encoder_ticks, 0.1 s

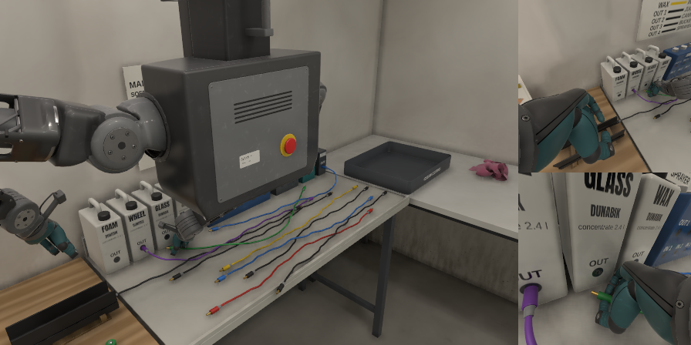R joints 31 22 -84 80 -10 -68 138, 483 -73 -5, 28 29 -92, 71 -70 0, 4, tips 19 35 106, 18 64 107, 7 43 74, -10 40 66. L joints 1 111 -46 140 42 -12 79, 300 285 256, -20 -41 -89, -98 10 17, 10, tips 17 -29 106, 18 -65 108, 7 -44 74, -10 -40 66. Torso joints 546. Base. Camera -588 479 789, 68 -62 -39, -69 -73 -3
2404,2301,1088,2954,1937,1274,3621,4,19,35,106,18,64,107,7,43,74,-10,40,66,2057,3311,1526,3644,2520,1914,2943,10,17,-29,106,18,-65,108,7,-44,74,-10,-40,66,546,0,0,2048

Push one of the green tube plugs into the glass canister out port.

2402,2297,1086,2942,1936,1279,3624,3,18,37,107,17,65,108,7,43,75,-10,40,66,2057,3313,1526,3644,2521,1915,2943,10,17,-29,106,18,-65,108,7,-44,74,-10,-40,66,546,0,0,2048
